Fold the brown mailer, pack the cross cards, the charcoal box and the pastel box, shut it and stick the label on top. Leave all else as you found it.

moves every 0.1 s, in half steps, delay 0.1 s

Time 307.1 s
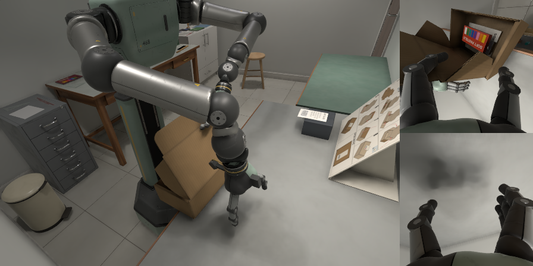C535 R520631347521598504559484579119t500431645i523568646m500568647r477568647e440536373 L501609407469564430539576552126t500575645i523458646m500428648r477415642e557546524

R439478419493498495500
R430480428493498495500
R416486442491498493500e419486473
R404490455489498491500 Le500494496
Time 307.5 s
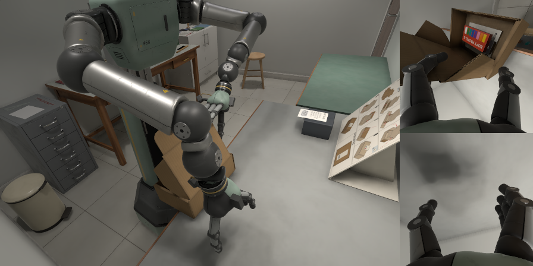C535 R505626327525597499558485580119t500431645i523568646m500568647r477568647e424533367 L501609407469564430539576552126t500575645i523457646m500428648r477415642e557546524

R397494468489498491500
R394496478489498491500
R392500490489498493500
R395502502489498493500
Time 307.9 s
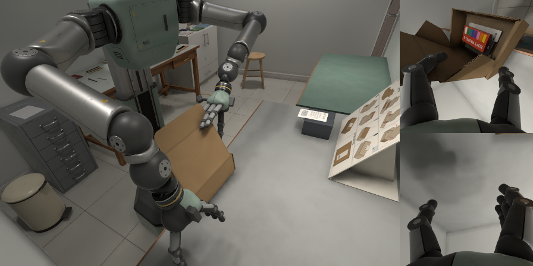C535 R485626321531595493556488582119t500431645i523568646m500568647r477568647e403532364 L501609407469564430539576552126t500575645i523457646m500428648r477415642e558545524

R397506519491498491500
R400508533493498493500
R402512545493498495500
R411512554493498493500
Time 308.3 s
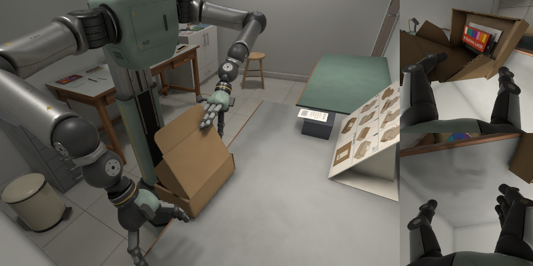C535 R463627323536592487554491584119t500431645i523568646m500568647r477568647e376532368 L501609407469564430539576552126t500575645i523457646m500428648r477415642e558546524

R411514560493498493500
R413514561493498495500
R413516561494498495500
R413514561495498493500
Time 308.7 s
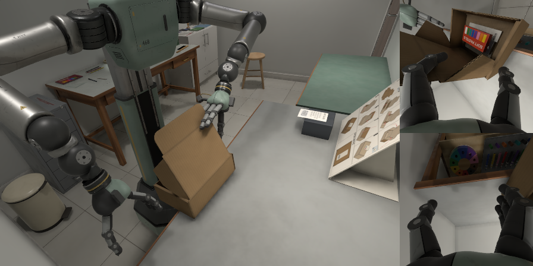C535 R444631335540590482553494585119t500431645i523568646m500568647r477568647e355529378 L501609407469564430539576552126t500575645i523457646m500428648r477415642e558546524

R414516565493498493500e427484562 Le498502496
R420516569493498495500
R445516576493498493500
R472518585493498493500
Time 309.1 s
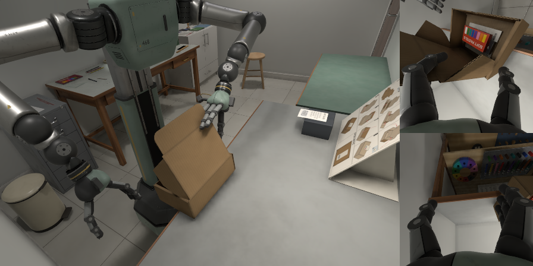C535 R425634349544587478551496586119t500431645i523568646m500568647r477568647e338525391 L501609407469564430539576552126t500575645i523457646m500428648r477415642e558546524

R504516587494500495500
R529512582496500498500
R546512576496498498500
R552512574496498498500
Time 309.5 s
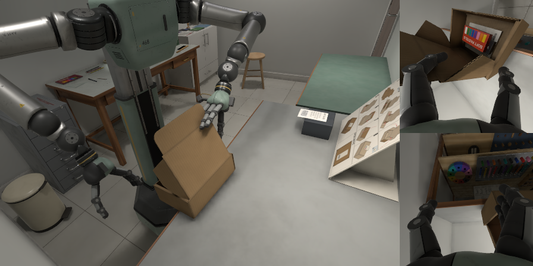C535 R425638367548584474551497586119t500431645i523568646m500568647r477568647e336524394 L501609407469564430539576552126t500575645i523457646m500428648r477415642e557546524

R552510576496500498500
R550508574496500496500
R552510576
R554510575498498498500
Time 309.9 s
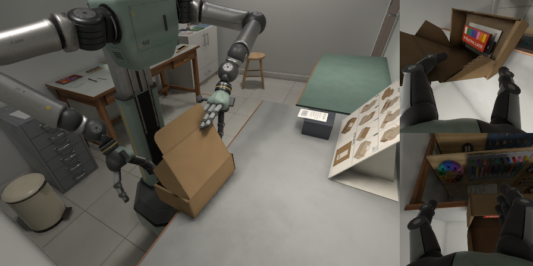C535 R436640382549582473550499586119t500431645i523568646m500568647r477568647e344529386 L501609407469564430539576552126t500575645i523457645m500428648r477415642e557546524

R555506565496498498500
R555502550e560552471
R556498537
R553494526
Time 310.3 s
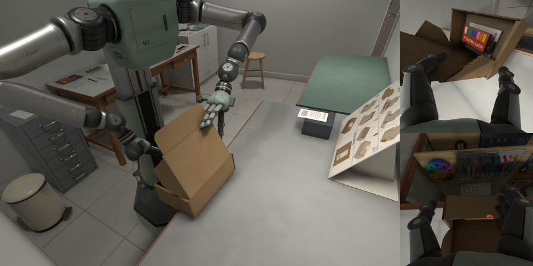C535 R448642395551581472549500587119t500431645i523568646m500568647r477568647e358539377 L502609407469564430539576552126t500575645i523457645m500428648r477415642e557546524

R535492514
hold
hold
hold
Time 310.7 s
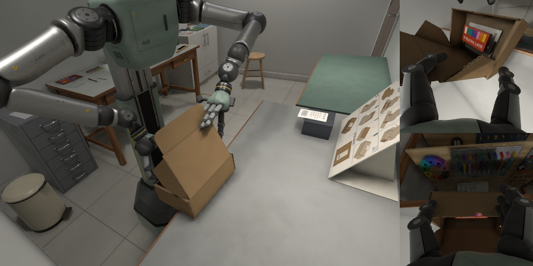C535 R456641399551581471549500587119t500431645i523568646m500568647r477568647e364543374 L502609407469564430539576552126t500575645i523457645m500428648r477415642e557546524

R509498495
R519496488
R522494486
R519494490 L502500500
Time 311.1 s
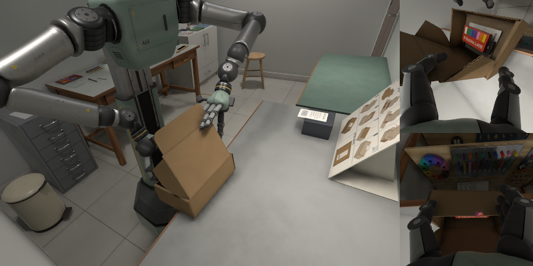C535 R457641397551581472549500587119t500431645i523568646m500568647r477568647e365543374 L501609407469564430539576552126t500575645i523457645m500428648r477415642e557546524

R515492496504500504500 L508500497503500506500
R515486496507500509500 L517502492507500511500
R522484486507498513500 L530504487507500513500
R529486479507496513500 L536506484507498513500
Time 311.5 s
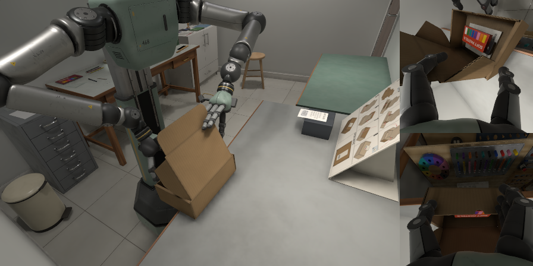C535 R460639396548584474549499587119t500431645i523568646m500568647r477567647e368541372 L503609406466564431535576554126t500575645i523457645m500427648r477415642e557546523

R533488476507496513500 L538508482507496513500
R531488475505496511500r500499500 L534506484505496511500m500504502
R529492477501498506500 L528504487504496504500e499492490
R526496481500498502500 L521500490502496500500m500505502
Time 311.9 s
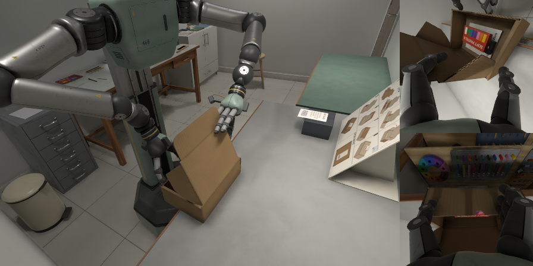C535 R466637391542588479546499589119t500431645i523568646m500568647r477569646e375540369 L512611401462564433526577558126t500575645i523457645m500427648r477415642e557547522

R526498481500496500500 L521498490500496498500
R526498481500496500500r500498500 L521498492500496500500
R528498481500496500500 L521500492500496500500
R528498481500496500500 L521500490500496498500
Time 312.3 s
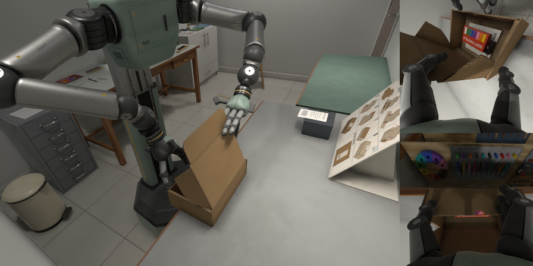C535 R471637386541589481543500590119t500431645i523568646m500568647r477569646e379540368 L516611399464564432524577560126t500575645i523458646m500426648r477415642e557545521

R527496479500496500500 L519500490500496498500
R527496479500496500500e525496495 L521500490500494500500
R528498481498496500500r500497501e527496493 L521500492500494500500
R528498481498496498500 L521500492500496500500
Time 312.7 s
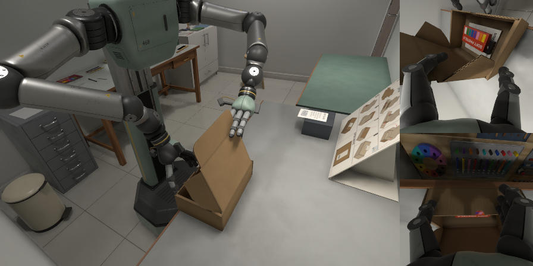C535 R477637382542589483539500592119t500431645i523568646m500568647r477568646e383539367 L521611396467564430521577561126t500575645i523457646m500426648r477415642e556545520

R528498481500496498500 L521500490500496500500
R526498483500496500500r500497502 L519500492500496498500
R515496490 L510498497
hold
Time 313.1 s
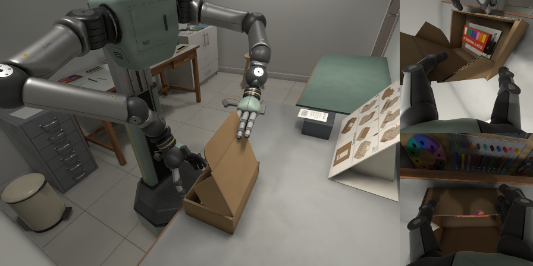C535 R482637378542589484535500594119t500431645i523568646m500568647r477568646e387539366 L526611394470564429519577561126t500575645i523457646m500426648r477415642e556546518

R502498500 L498498502500500500500
Rr500496501
R500498502t500502500i500497500m500498500r500497500 L499498506t500499500i500502501m500502499r500512505
R492492503t500505500i500494500m500495500r500495500 L502486520t500495500i500506501m500505499r500516505
R481486508t500509500i500491500m500492500r500492500 L506474537t500492500i500509501m500508500r500517504
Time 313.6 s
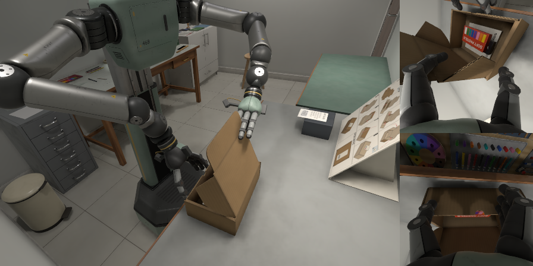C535 R483637377542589484535500594118t500431645i523567646m500567647r477568647e387539366 L527611394470564429519577561126t500575645i523458646m500427647r477418643e556546519

R475480509t500510500i500490500m500490500r500490500 L510466549t500490500i500511501m500511500r500513501
R475478509t500509500i500489500m500490500r500489500 L514464556t500495500i500505500m500512500r500511500
R478476501499498494500t500507500i500489500m500489500r500489500 L517470560t500504500i500505500m500511500r500510500e514478554
R483472494497494490500t500506500i500489500m500489500r500500499 L517476560m500511500r500511500e512476556
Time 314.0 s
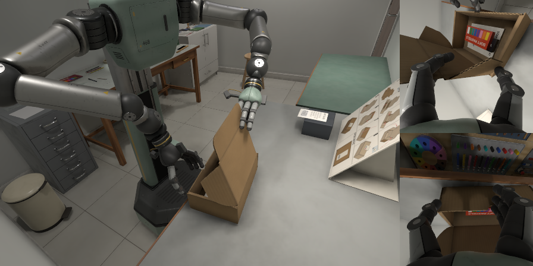C535 R478633378543589484535500594097t500441645i523555646m500556647r477558647e382537367 L529605403471564429519576562111t500566646i523470647m500437647r477438647e559543528

R483466488495492487500t500506500i500489500m500488500r500502500 L506484553501502488500m500511500r500511500e507482541
R485464486494492485500t500507500i500488500m500488500 L491490541503502476500m500511500r500511500e505478523
R486464484494490483500t500508500i500488500m500488500 L480496532504504468500m500512500r500510500
R486464484496490483500t500509500i500488500m500489500 L475498523506504466500m500512500r500511500
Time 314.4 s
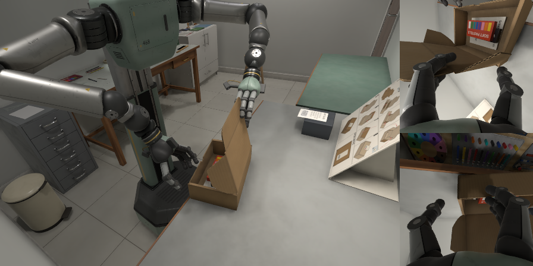C535 R475627376551584484531500595077t500448645i523542646m500543647r477557646e370534370 L530602414476567430526574562106t500572645i523473647m500448647r477451647e561538537

R488464485496490483500t500509500i500490500m500489500 L471502521506502464500m500512500r500511500
R490468483494492485500t500508500i500495500m500495500 L469502521506502462500m500512500r500511500
R492470479494492485500t500508500i500496500m500495500 L469502521506502462500m500512500r500512500
R495474475496492485500t500509500 L467506522508504463500m500512500r500505500
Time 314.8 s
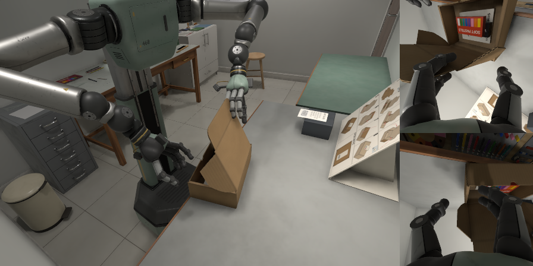C535 R473619372562577485524500597056t500457645i523530646m500531647r477557646e359532375 L525602418495573432545562564098t500573645i523473647m500457647r477464647e561533534

R497478472497492488500t500510500 L465508522508504463500m500512500r500505500
R500480468497494490500t500504499i500498500m500497499r500496500 L465512520508504463500m500512500
R502484466497496492500t500514497i500492499m500492498r500488501 L468516514510504461500m500512500
R502486464497496492500t500502500i500500501m500499500r500497500 L471514507510502461500t500480501i500505498m500503499r500506498
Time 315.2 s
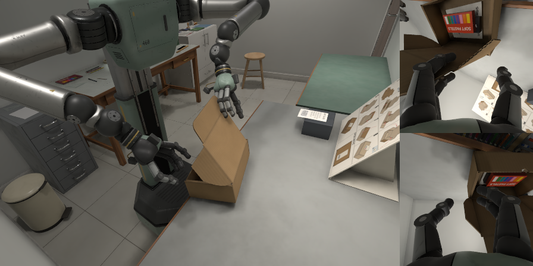C535 R472614366569571486518501598044t500466645i523528646m500528647r477557646e354530378 L519602422514574435561546565091t500572645i523472647m500464647r477471647e560529523

R504486464497494492500t500503501i500502501m500502501r500497500 L472514499508502461500t500468501i500510497m500505498r500511497e451480382
R504488464497494492500t500499501m500504501r500497500 L471518491508502461500t500461499i500514496m500510497r500514496e431466365
R504486464497496492500i500502500r500492500 L472518477507502460500t500468496m500513497e408454351
R504486466497496490500r500490500 L478522465507502458500t500477495m500513498e386452356
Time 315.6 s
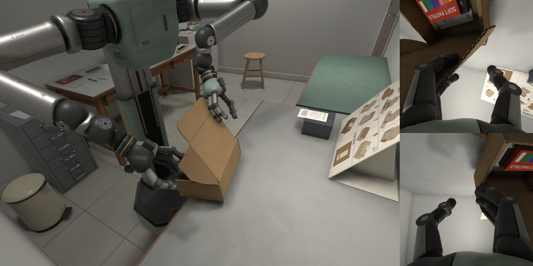C535 R473612358574566488515502599039t500470645i523527647m500527647r477550647e353529379 L513604421532571438572524565057t500546647i523479644m500472645r477481644e551524500

R508484465497496490500t500506499i500495499m500497500r500498500 L485532456509500457500t500480494i500506499m500511499r500502500e363468358
R512484463497496492500t500516495i500490497m500492498r500495500 L493542451511498453500t500500501i500491503m500494504r500487504e352488370
R514490469499498494500t500524491i500486496m500487496r500490499 L508546461511496459500t500504502i500490503m500493504e376504401
R506510503502502502500t500518493i500490497m500487497r500489500 L510506499500500504500i500490503m500494503e515506512
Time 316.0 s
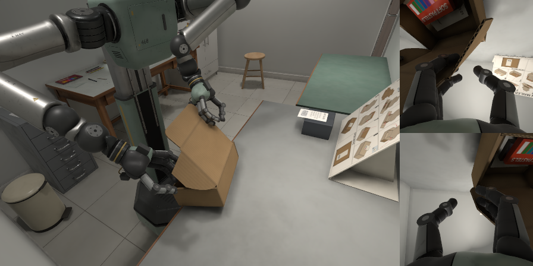C535 R473609351578561489510504599029t500479643i523521645m500526646r477547647e354529379 L505603414544564437577509563033t500524643i523477645m500474646r477480645e529511477

Rt500514495i500491498m500486497r500487499 Li500491503e535520526
Rt500508498i500493499m500489498r500489499 Li500493502r500498500
R499492506t500507499i500493499m500492499r500490499 Lt500501500
Rt500506499i500494499m500493499r500491499
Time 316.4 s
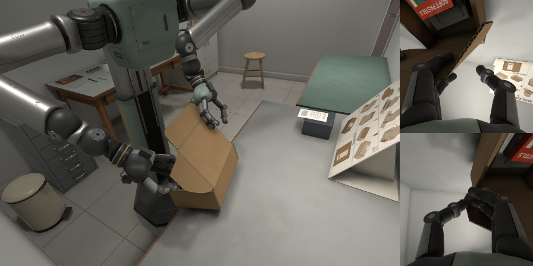C535 R474612351577563489511503599000t500494637i523511643m500512643r477536646e353529378 L508604413539567436576516563042t500529645i523467648m500469648r477473647e536513482

Rt500479508i500513504m500513504r500500501 L496500504i500502500m500502499
Ri500516504m500514503r500488501 Li500503499m500502499
Rt500476506i500518503m500516502r500490500 L504502500i500504499m500503499
Ri500511501r500490500 Li500505499
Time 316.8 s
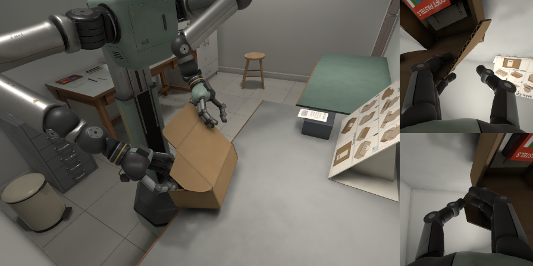C535 R473611352577562489512503599015t500485643i523517645m500518646r477533647e353529379 L506603414541565436577513563041t500529645i523467648m500471647r477472647e534513480

Rr500493499
Li500506499
Rm500501500r500496499 Li500507498m500502499
Li500508498
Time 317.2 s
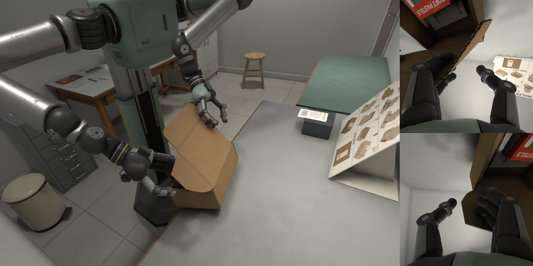C535 R473611352577562489511503599038t500471645i523527646m500527646r477526647e353529379 L507603414541565436577513563040t500529645i523467648m500472647r477472647e534513480

Rr500497499 Li500509498
Rr500498499 Li500509498
Li500510498
Rr500499499 Li500511498m500499501
R498500504t500498500i500502500m500502500r500501499
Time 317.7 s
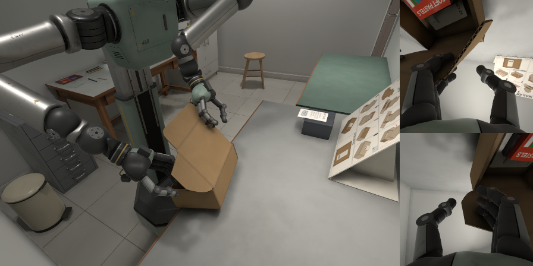C535 R473611352577562489511503599039t500471645i523528646m500527646r477526647e353529379 L507603414541565436577513562038t500529645i523469647m500473646r477472647e534513480

R477510507t500495500i500505500m500505500r500505499 Li500511497
R456522515t500492500i500508500m500508500r500510500 Li500512497
R443532528t500489500i500510500m500511500r500513500
R437538541498502502500t500488500i500512500m500512500r500513501 Li500512497
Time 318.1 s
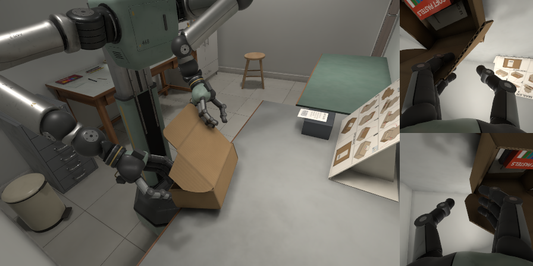C535 R467614354577562489512503599049t500466645i523533646m500533646r477532646e350528381 L507603414541565436577513562039t500529645i523470647m500472647r477472647e534513480

R436542547t500487500i500512500m500512500r500513500 Li500512497
R440542548496504500500t500487500i500512500m500512500r500512500 Li500513497
R440544548496504500500t500487500i500512500m500512500r500512500
R440546552496502502500t500487500i500512500m500512500r500512500
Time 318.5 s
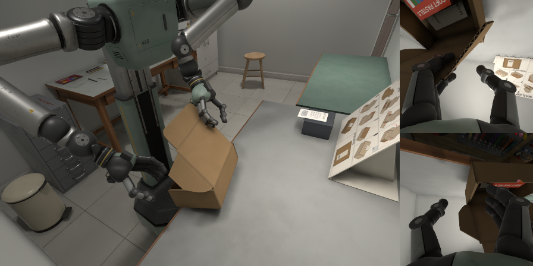C535 R454624363577563486514505599078t500452645i523547647m500547647r477547646e345526385 L507603414541565436577513563039t500529645i523471647m500473647r477472647e534513480

R459546556496502502500 Li500513497
R481552562496504502500 Lm500499499
R511552566496504502500
R533548564496504502500 L504500502i500513496
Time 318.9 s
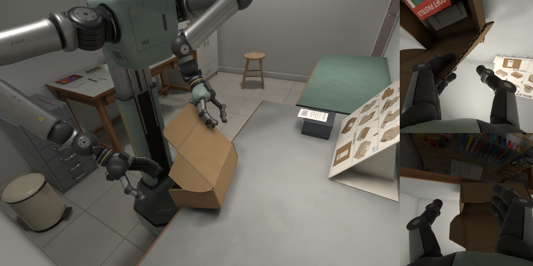C535 R447635375576563482516508598097t500442645i523557647m500557647r477557646e345528385 L507603414541565436577513563038t500529645i523471647m500473646r477472647e534513480

R543544563496504502500
R548540560496504500500 Lm500497500
R549528548
R548518538 Li500514497m500497501
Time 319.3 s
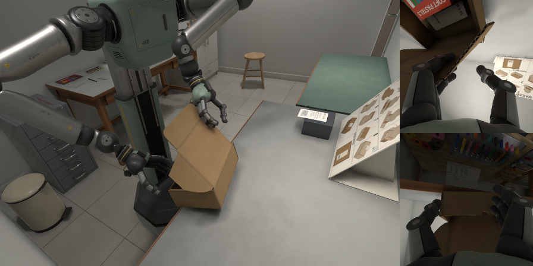C535 R456644387575563479519511598098t500441645i523557647m500557647r477557646e358540377 L507603414541565436577513563038t500529645i523471646m500474646r477472647e534513481

R530506521 Lm500497501
hold
Li500514496m500497500
hold
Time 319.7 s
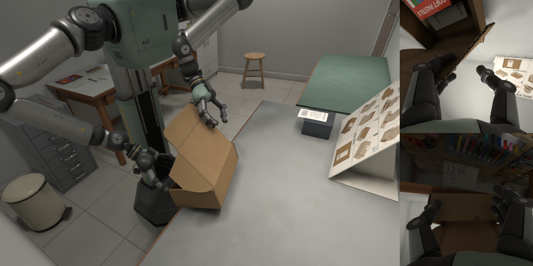C535 R461646391575563479519511598098t500441645i523557647m500557647r477557646e364546375 L507603414541565436577513563039t500529645i523472647m500472647r477472647e534513480

hold
hold
R502498502
R504498502
hold
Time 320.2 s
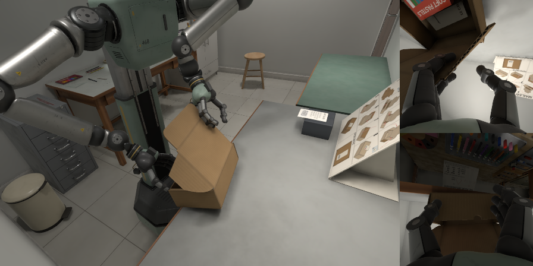C535 R461645391575563479519511598098t500441645i523557647m500557647r477557646e364546375 L507603414541565436577513563039t500529645i523472646m500472647r477472647e534513481

hold
hold
R510494499
R523488495500500502500 L502500502502498498500
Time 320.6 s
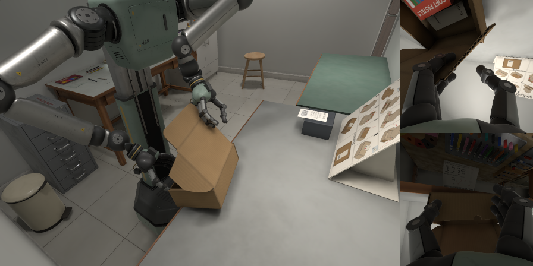C535 R462645391575563479519511598098t500441645i523557647m500557647r477557646e364546375 L507603414541565436577513563039t500529645i523472646m500472647r477472647e534513481

R527484493505500509500 L512502497503496506500
R523482493509500513500 L523504491506494517500i500513497
R521480492510502517500 L534504484508494521500m500497500
R519482492510504517500 L541504476506496521500i500509498
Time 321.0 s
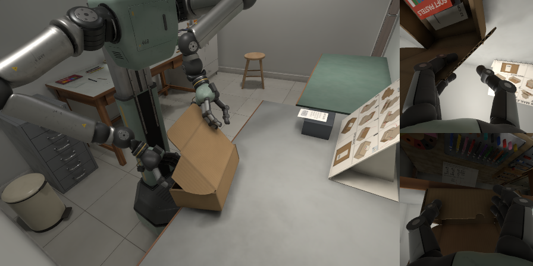C535 R467642389571568481518508598098t500441645i523557647m500557647r477557646e365544374 L510604412537571440574518565039t500529645i523476646m500472647r477472647e539514485

R521482490510504517500 L543504473506496521500e535504546
R521484488510504517500 L542506469507496523500i500506499e526508535
R521486488510504517500 L542506469508498521500i500504499m500498500e519508526
R521488488510504515500 L540510470506498521500i500502500
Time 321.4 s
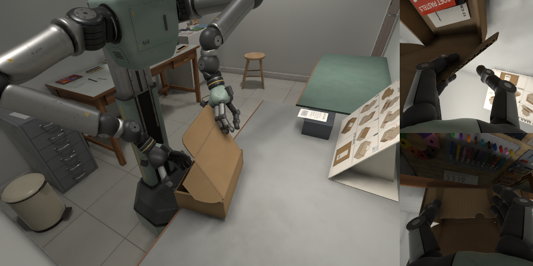C535 R471639386561578485521503598098t500441645i523557647m500557647r477557646e367540372 L519606406526579445567526569040t500529645i523479645m500471647r477472647e546515494

R521490488509504513500 L535508474504496519500i500501500
R519494490507506511500 L531506477502496514500i500499500m500499500
R517496492503506506500 L522504482501496510500i500497501
R515498492500506502500 L518502484499496506500i500495501m500501500
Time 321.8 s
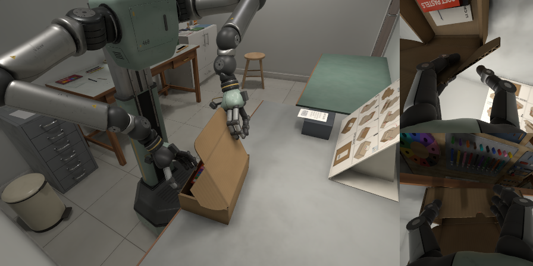C535 R475638383553584487525499597098t500441645i523557647m500557647r477557646e373539370 L527608400517584448562532572041t500529645i523479645m500470647r477472647e549518498

R515498494500504500500 L516500486497496506500i500495501
R515498494500504500500e521498492 L515500488497496506500i500495501m500502500
R517498494500506500500 L515500488499498506500i500496501
R515498494500506500500 L516500486500500504500i500496500
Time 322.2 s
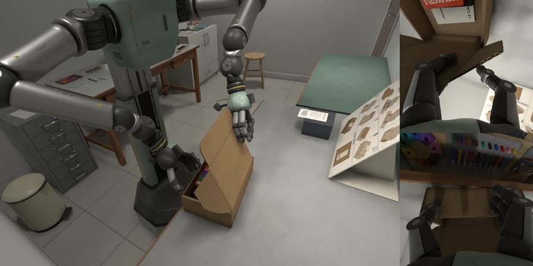C535 R478638381552584485528499596098t500441645i523557647m500557647r477557646e377539368 L530609397515584447559535573040t500529645i523474647m500471647r477472647e549520498

R515498494500504500500 L516498484498502502500
R515498494498504500500 L516496484498504500500i500499500
R515498494498506500500 L518496484500504500500e493496489
R513498493500506500500 L516498486500506500500
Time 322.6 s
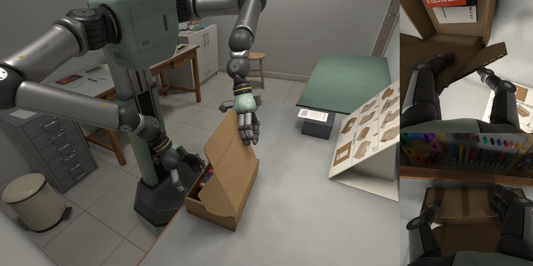C535 R482638379551584483532500595098t500441645i523557647m500557647r477558646e381540368 L534609393513584447560536572039t500529645i523471647m500472647r477472647e549521497

R508498497 L509498491i500501500
hold
hold
hold
hold
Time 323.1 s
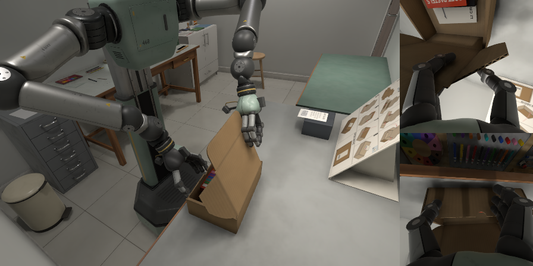C535 R483638378551584482534500594098t500441645i523557647m500557647r477558646e383540367 L535609391512584447561536570039t500529645i523472647m500472647r477472647e548521496

hold
R498498504 L501498506
hold
hold
hold
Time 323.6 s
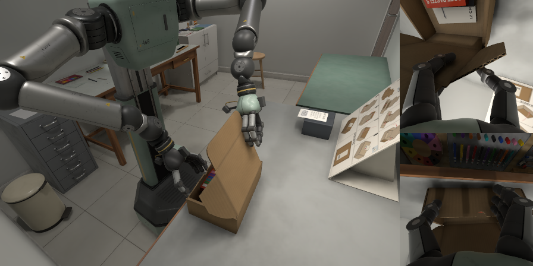C535 R483638378551584482534500594098t500441645i523557647m500557647r477558646e383540367 L536609391512584447561536570039t500529645i523472647m500472647r477472647e548521497

Lm500485501r500486501
Lr500485501
Lm500485501r500485501
Lm500484500r500484500
Lm500484499r500484499
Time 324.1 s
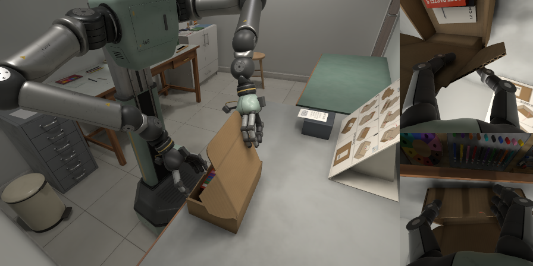C535 R483638378551584482534500594098t500441645i523557647m500557647r477558646e383540367 L536609391512584447561536570053t500529645i523472647m500458648r477459648e548521497

Lm500484498r500484498
Lm500484497r500484497
Lm500484496r500484496
Lm500486496r500486496
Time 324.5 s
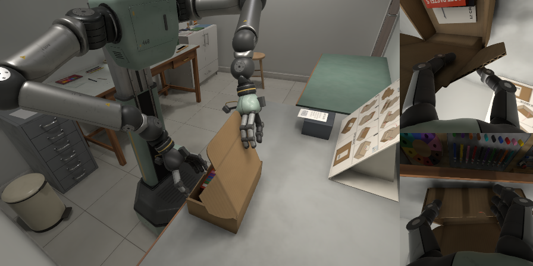C535 R483638378551584482534500594098t500441645i523557647m500557647r477558646e383540367 L536609391512584447561536570072t500529645i523472647m500439647r477440647e548521497

Lm500489497r500489497
Lm500489496r500492498
Lm500489496r500494499
L500498504500498502500m500490496r500495499
